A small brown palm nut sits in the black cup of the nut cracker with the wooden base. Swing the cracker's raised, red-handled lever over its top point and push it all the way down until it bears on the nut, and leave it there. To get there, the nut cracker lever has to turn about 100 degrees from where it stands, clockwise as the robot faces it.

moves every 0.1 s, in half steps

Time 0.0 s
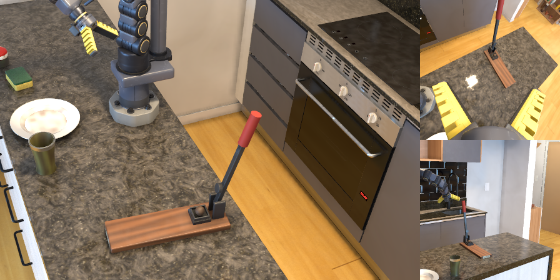C540 R453692569569564467471483406088e428641630

hold
R513500498500502500500
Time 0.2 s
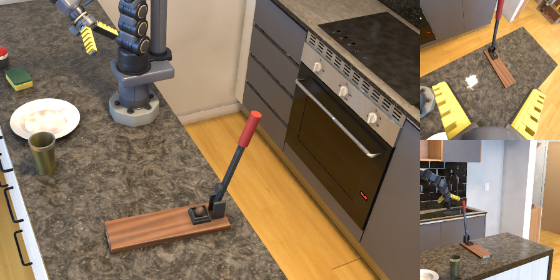C540 R454692569569564467471483406088e428641630

R534500492501504503500
R561500486503508505500
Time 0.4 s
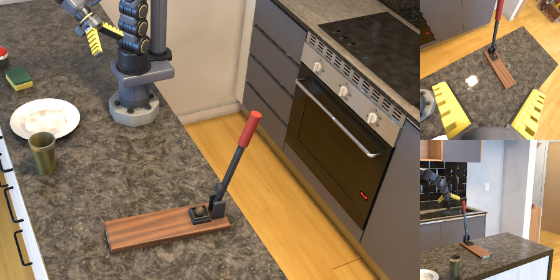C540 R458692568568565466469483406088e430641630

R584498478501512504500
R598498476501512504500
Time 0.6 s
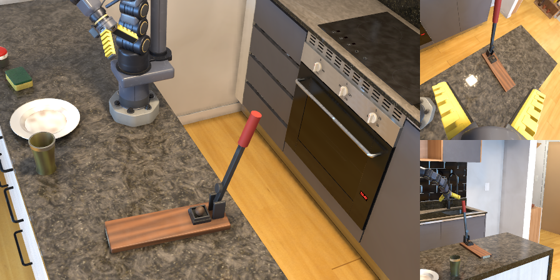C540 R468692566565567463465483408088e437639629

R600500477503512505500
R600500477503514505500
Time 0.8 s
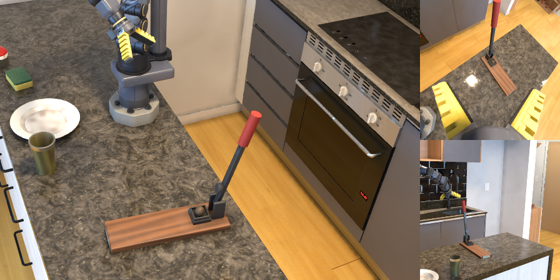C540 R479692563561569461461483409088e444637627

R600502475503514505500
R601504473503514505500
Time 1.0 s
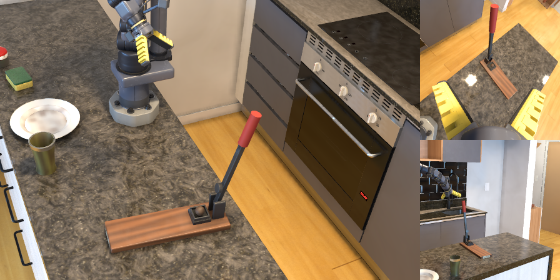C540 R490693560558570459457483411088e452636625

R600506475503514505500
R599508472501516504500e581500477
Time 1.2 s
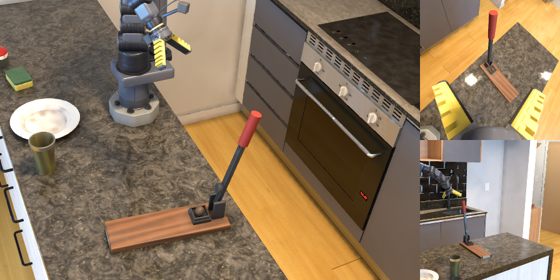C540 R500693557554572456452483414088e462635623

R597510470501516504500e587504477
R597512470503516505500e599510479
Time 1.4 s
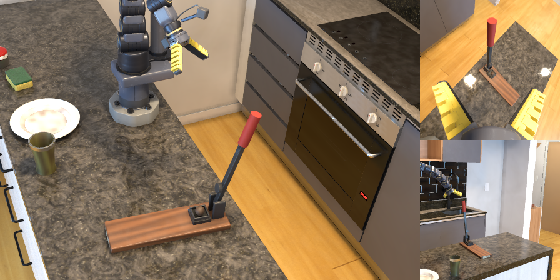C540 R511695554549573453448482417088e471636620

R596516467500518506500
R593522464500518506500
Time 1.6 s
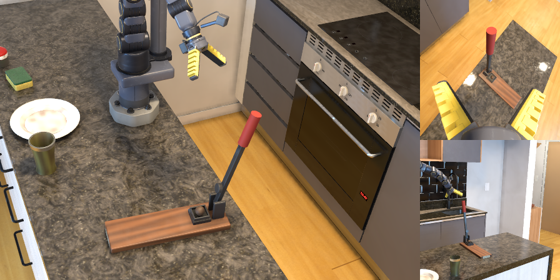C540 R519696551545574451444481420088e483637618

R592526462502520507500
R583530461500520506500
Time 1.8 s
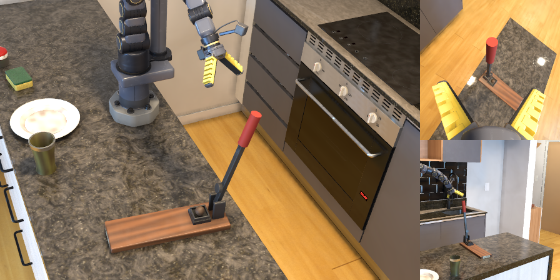C540 R531699546538576447437479425088e495642616

R566536462500520506500
R546534466501516504500
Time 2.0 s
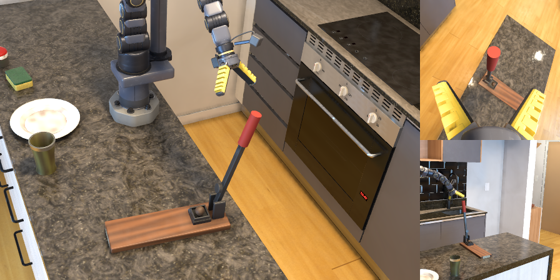C540 R536702543534576445433478429088e505647614

R531528474499514504500
R516518484499510502500
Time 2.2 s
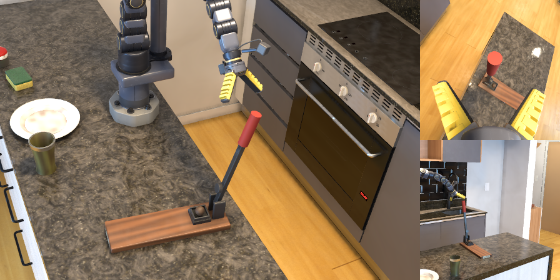C540 R540706539529577443430477433088e510652613

R506506494
R499502497500500500500
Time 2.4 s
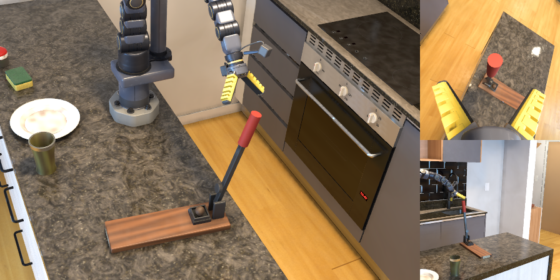C540 R541706539529577443429477433088e511653612

R498500499
R500500500500500500492
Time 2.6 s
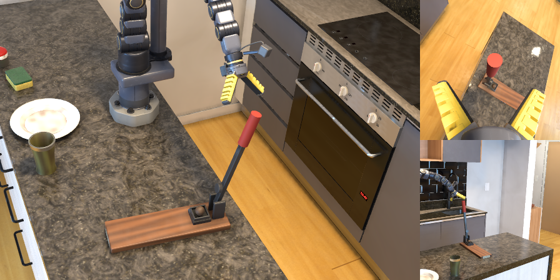C540 R541706539529577443429477433088e511653612

R503510490
R510528476500500500460
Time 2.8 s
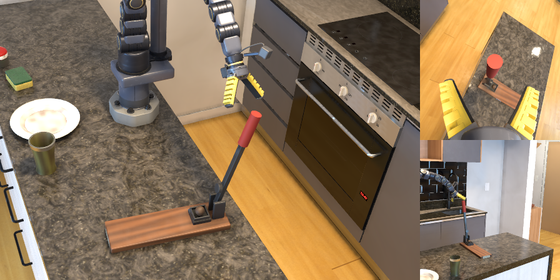C540 R541708537529577443429477433077e511653611

R516544463
R519552458500500500472
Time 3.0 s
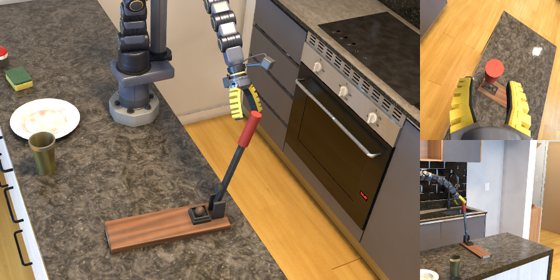C540 R543713533529577443429477433046e513656606

R518544464
R512530476
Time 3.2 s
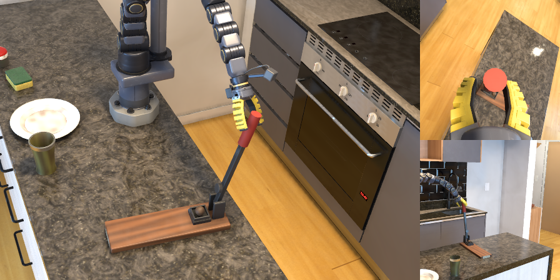C540 R545718530529577443429477433042e514660601

R504516487
hold
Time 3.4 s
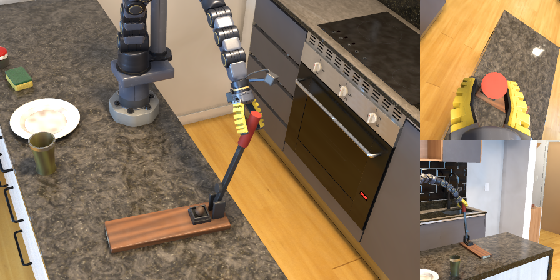C540 R545719528529577443429477433042e514661600

hold
R502500501500500500481
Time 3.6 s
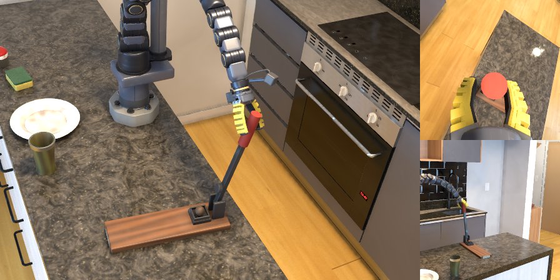C540 R545719528529577443429477433042e514661599

hold
hold
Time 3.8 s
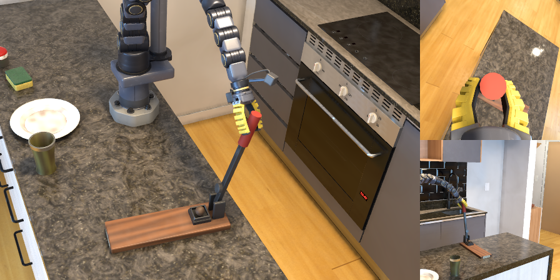C540 R545719528529577442429476434027e514662599

hold
hold
hold
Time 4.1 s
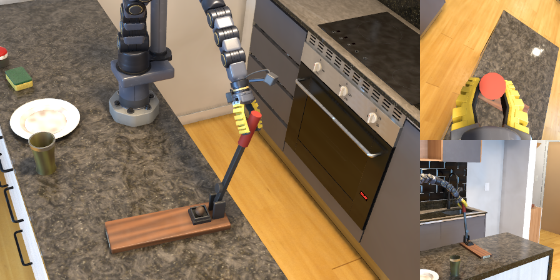C540 R545719528529577442429476434027e514661599

R492500498501506496500
R480498496503512490500
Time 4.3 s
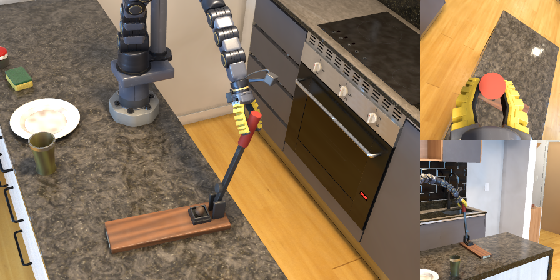C540 R545719528529576442429477434027e514661599

R466494489505522485500
R456494486508528482500
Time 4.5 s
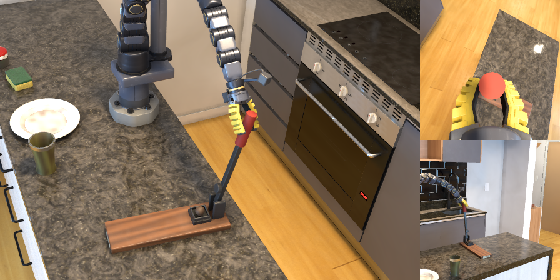C540 R541718527529576441422482440028e513660599

R452494485508530480507
R452496485507530479500
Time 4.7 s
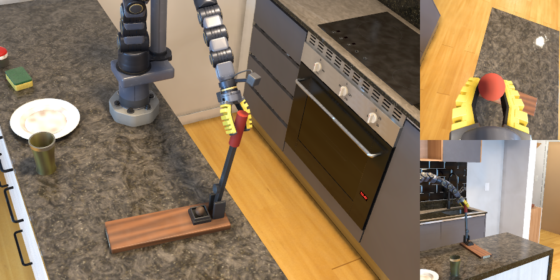C540 R538717526528575441417488446028e510659598

R450498484507532479506
R452498485507530479500
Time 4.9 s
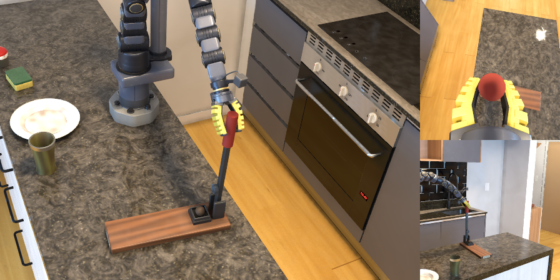C540 R531717524527575439409499458028e507657597

R455500484507530479500
R455502484507530479500
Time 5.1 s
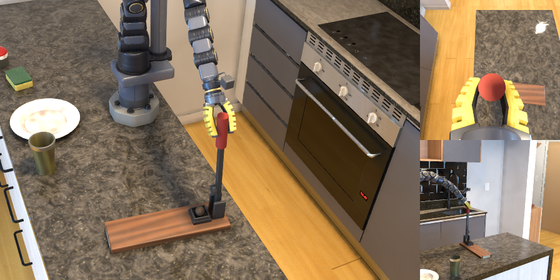C540 R526717522526574438405507469027e504656596

R452506485507530479500
R450508484507530479500
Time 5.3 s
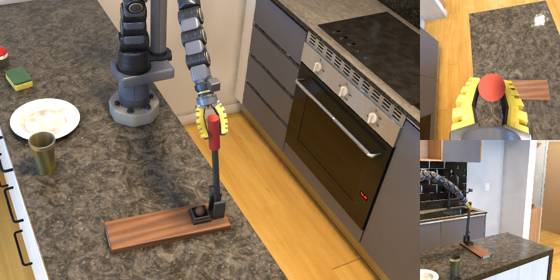C540 R521718521525573437403515480027e501655594

R452510485507530479500
R453512483507530479500
